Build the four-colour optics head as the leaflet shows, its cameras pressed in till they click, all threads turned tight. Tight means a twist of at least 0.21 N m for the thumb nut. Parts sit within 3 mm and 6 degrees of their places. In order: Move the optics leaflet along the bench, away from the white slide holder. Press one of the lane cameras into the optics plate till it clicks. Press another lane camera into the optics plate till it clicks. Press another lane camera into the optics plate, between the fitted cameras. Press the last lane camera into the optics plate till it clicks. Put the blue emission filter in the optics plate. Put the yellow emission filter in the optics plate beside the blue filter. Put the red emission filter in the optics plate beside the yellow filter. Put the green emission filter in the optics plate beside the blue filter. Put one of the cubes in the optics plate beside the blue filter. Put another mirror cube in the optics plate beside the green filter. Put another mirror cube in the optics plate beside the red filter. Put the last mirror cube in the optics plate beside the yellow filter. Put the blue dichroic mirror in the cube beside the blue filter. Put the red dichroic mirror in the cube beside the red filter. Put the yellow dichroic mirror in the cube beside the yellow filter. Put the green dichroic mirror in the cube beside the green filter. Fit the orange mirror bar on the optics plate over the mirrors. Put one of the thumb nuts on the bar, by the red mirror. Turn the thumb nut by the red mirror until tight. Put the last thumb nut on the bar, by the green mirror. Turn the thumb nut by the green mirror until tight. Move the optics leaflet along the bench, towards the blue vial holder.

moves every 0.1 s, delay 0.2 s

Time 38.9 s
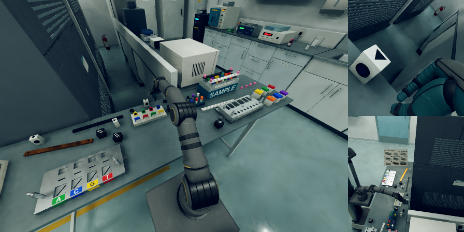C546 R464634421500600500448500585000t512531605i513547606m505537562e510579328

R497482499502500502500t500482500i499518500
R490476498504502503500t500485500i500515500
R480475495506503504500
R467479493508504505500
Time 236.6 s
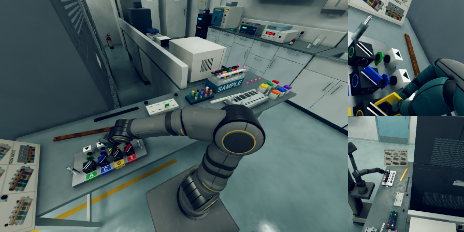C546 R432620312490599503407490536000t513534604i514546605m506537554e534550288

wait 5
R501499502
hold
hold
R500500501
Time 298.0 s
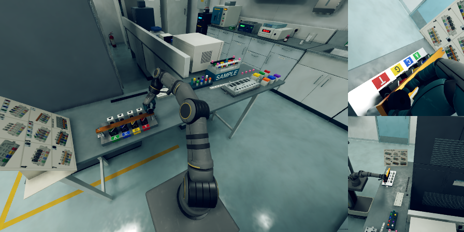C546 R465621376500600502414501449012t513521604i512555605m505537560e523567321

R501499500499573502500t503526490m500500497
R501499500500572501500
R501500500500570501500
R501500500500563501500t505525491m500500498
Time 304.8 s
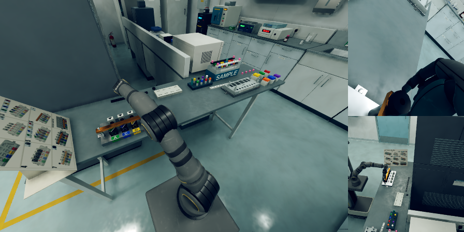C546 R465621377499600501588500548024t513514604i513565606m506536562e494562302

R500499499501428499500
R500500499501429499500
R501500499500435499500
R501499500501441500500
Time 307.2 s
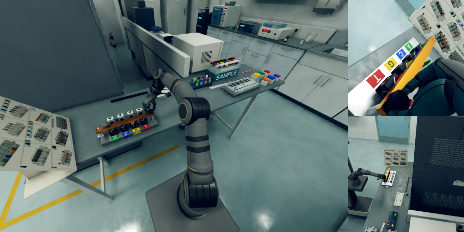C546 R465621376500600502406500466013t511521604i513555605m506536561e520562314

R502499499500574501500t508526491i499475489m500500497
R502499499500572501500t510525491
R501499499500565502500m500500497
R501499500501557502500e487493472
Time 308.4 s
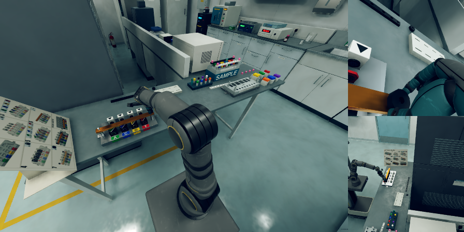C546 R465621376499600500523500597011t514522604i513556605m506537553e507552292

R499499501501573500500t500501500i500501500m500499500
Rt501500500
R499499501501504499500t501500499i500502500
R500499500500463499500t501499500i500502500
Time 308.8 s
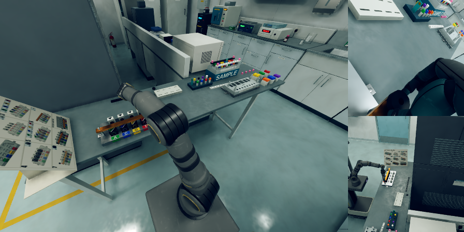C546 R466621377499600501590500544014t512520605i512558606m506537553e493562302

R501499499500438499500t501498500i500502500
R501499499500430499500t500493500i500507500m500500504
R500500499501428499500t500494500i500506500m500500505
R500499499501431500500t499495500i500504500m500499506
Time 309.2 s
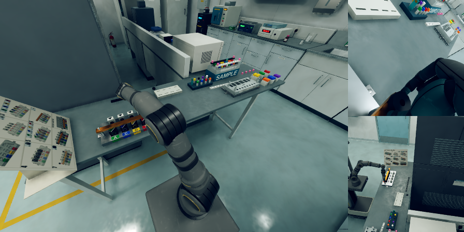C546 R465621377499600501564500577017t514518604i512560606m506536553e502555295

R500499499501437500500t499499500m499500505
R501499500501443500500m499500504
R501499501501447500500
R501499502501450500500m500501502
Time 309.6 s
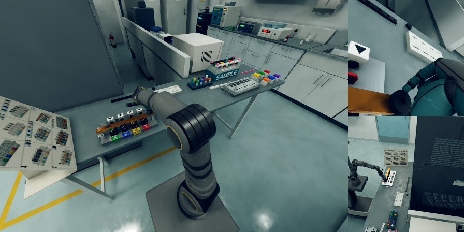C546 R465621376500600500492500600024t513513604i512565606m505536560e513550288

R501498503501450500500e514502514
R501499503501445500500
R500498503501437501500
R499498502500431501500e516517547
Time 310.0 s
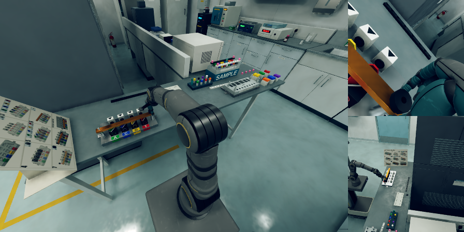C546 R465621376501600501438500579024t513514604i512565606m505537562e518550292

R498497502500427502500
R500498502499427502500
R501498502499427501500t500502500i500497500
R501499501499427500500t500505500i500494500
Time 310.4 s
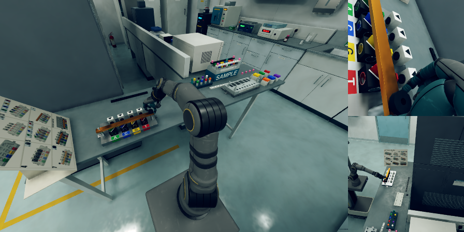C546 R465621376501600502401501513024t512514604i512565606m505537562e522557308

R501500501500429500500i500494500
R502501500499446500500t500505500i500493500
R502501500499469500500t500504500i500493500
Rt500504500i500493500
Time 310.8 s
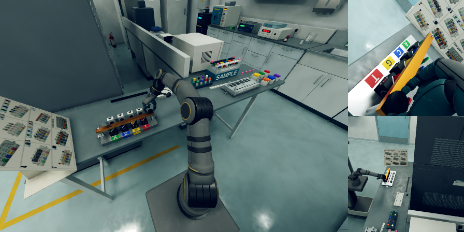C546 R465620376499600503428501431017t513518604i513559606m505537562e516573325

Rt500501500i500498499
Rt501508498i502489497m500500499
Rt502518495i504479493m500500497
R501500500500508500500t502526491i505471488
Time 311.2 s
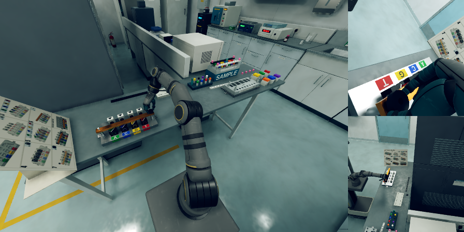C546 R465620376499600502435501424015t513519605i512558606m505537562e514576328

R501500500500529500500m500500497
R501499500499551500500t503526491i504472488m500500497
R502499500499566501500
R502499500499572501500m500500497
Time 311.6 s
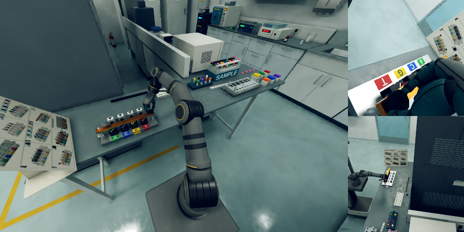C546 R465621376499600502424501435012t511521604i515555606m505537559e519570323

R502500501500574502500t507527490i504474489
R502500501500573502500
R502500500500572502500m500500498
R502500500500569501500
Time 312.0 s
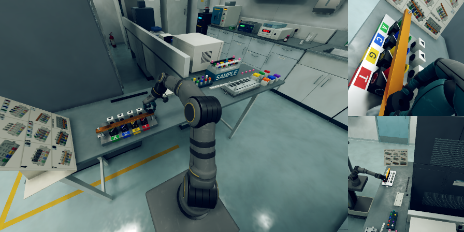C546 R465621376500600501400500509012t511521604i512555605m505537556e522555304

R501500499500563501500
R501500499500557502500t505525491m500501498e485493471
R500499499500553502500
R499499499501551502500
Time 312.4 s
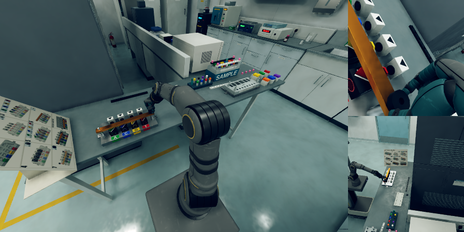C546 R466621377501600500441500581012t513522604i512556606m505537554e518550291

R500499500501552501500
R500499500501556501500
R500499501501563501500
R499499501501569500500
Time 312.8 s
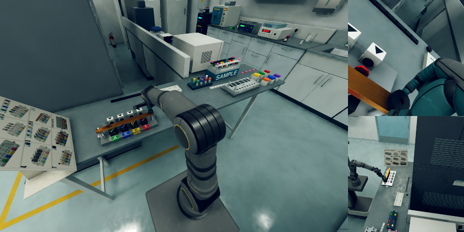C546 R465621376499600500488500599012t512522604i512556606m505538553e513550289

R499499501501572500500
R499499501501573500500t502513497i502485496
R499499501500573500500t501500500i500501500
R499499500500548500500t501500500
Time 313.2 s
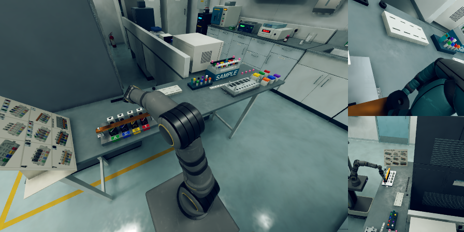C546 R466621377499600501560500580013t512521604i512555606m505538553e500557297

R499500500500504500500t502500500i500502500
R501500499501463499500t501499500i500502500
R501499499501439499500t501497500i500502500
R501500499501430499500t500492499i500508499m500499504
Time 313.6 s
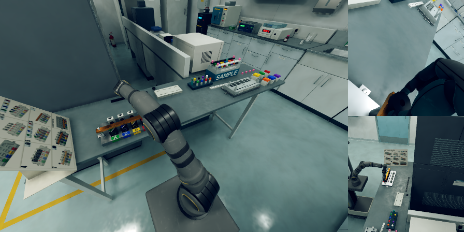C546 R465621377499600501587500549016t513520604i512558606m505538553e496560300

R500500499500428499500t499492499i500506499m500498506
R501500499500431499500t499495500m500499507
R500499499501437500500t500500501m500500505
R501499500501443500500m500500504
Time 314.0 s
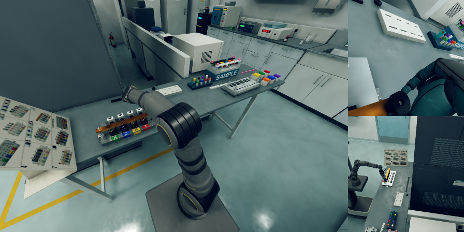C546 R465621377500600501528500596025t513513604i512565605m505536557e509552291

R501498501501447500500t500502500
R501498503501449500500i501499500m500500502
R501498503501450500500e515502514
R501499503501444501500
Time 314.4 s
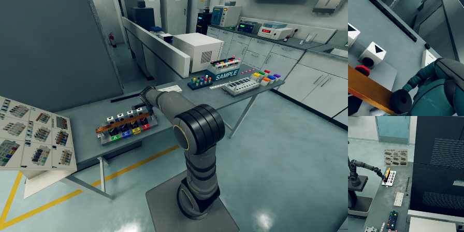C546 R465621376501600500463500593024t513514605i512565605m505536562e516550289

R500498503501437501500
R499497502500431502500
R498497502500428502500t500501500
R500498502500427501500t500504500i500496500
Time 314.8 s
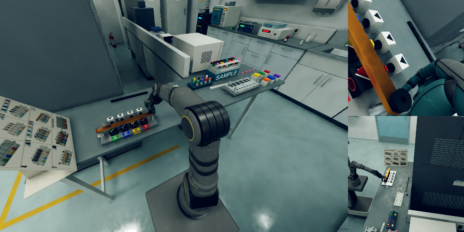C546 R465621376502600502410501543024t513514604i513564605m505536562e520553298

R501499501500428501500
R502500501499446501500t500504500i500496500
Rt500504500i500496500
R501500500499506501500t500504500i500496500
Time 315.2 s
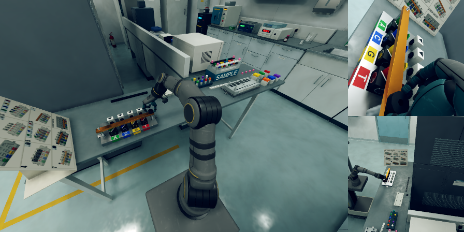C546 R465621376500600503406501466019t513517604i513561605m505536562e521563316

R500500500499538501500t500504500
R501499500499560501500t500504500i500496500
R501499500499569501500t501506499i500494499
R501499500500571501500t503517495i502485495m500500498
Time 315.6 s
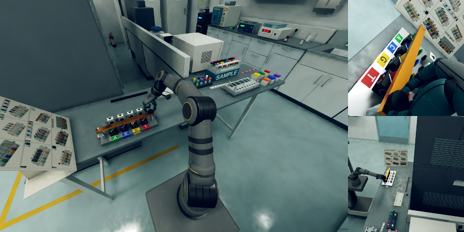C546 R465621376499600501401500490015t512519605i513558605m505536562e522559311

R501500500500571501500t504525491i503476491m500500497
R501500500500566501500t504525491i504476491
R501499500501559501500t504526491i504475490m500500497
R500499500501552502500t504525491i504474490m500500497
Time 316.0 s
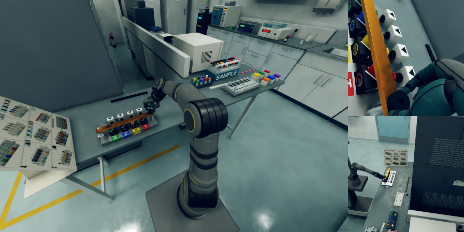C546 R465621377501600501424500564012t512522604i513557605m505537560e519551294

R498499499501550502500i497474489e486498486
R498499500500550501500t508523491m500500497
R500498501500552501500
R500498501501558500500
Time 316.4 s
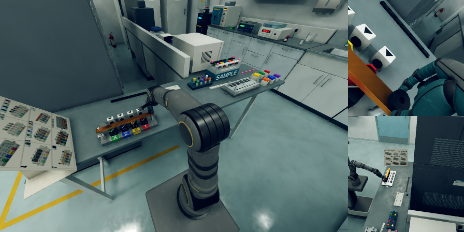C546 R465621376499600500472500596011t510523604i515557605m505537557e515550288

R500498501501565500500t507524491m500500498
R500498501501570500500
R499498501501573500500t505520493i501478492
R499498501501573500500t501508498i500492498m500500501
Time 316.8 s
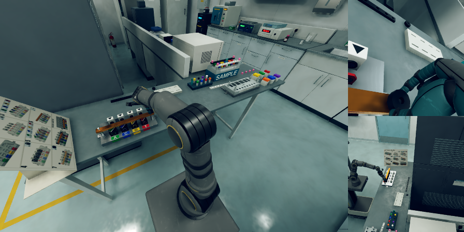C546 R465621376498600500540501592011t513522604i515557605m505537554e506553293

R499499501500571500500t499500500i501501500
R500499501500552499500t499500500i502502500
R500499500500530499500t500500499i501502500
Rt501499500i501502500
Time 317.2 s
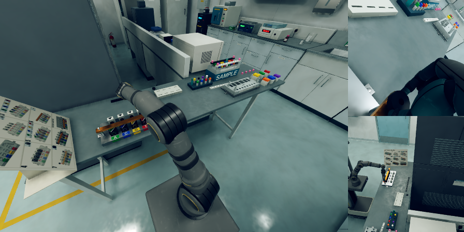C546 R465621377498600501590501543014t511520604i514558605m505537555e493564304

Rt501495500i500505500m500500501
Rt502493500i499507500m500500504
Ri499505500m500500505
Rt501497500i498501500m500500505
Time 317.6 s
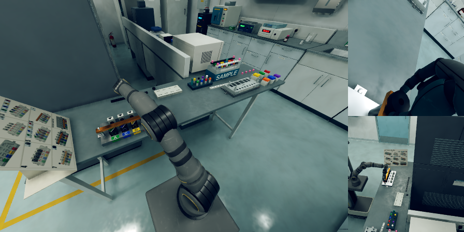C546 R465621376499600502596500527019t511517604i515562605m505537556e491566306

R500500501500489500500
R500500501500468500500t500501500m500500502
R501499501500447500500
R501499499500434499500m500500501
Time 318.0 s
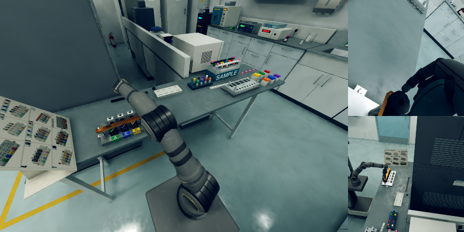C546 R465621377499600502593500538024t513513604i513564605m505537561e492564303

R501499499501429499500
R500499499501427499500
R501499499501430499500
R501499499501437499500
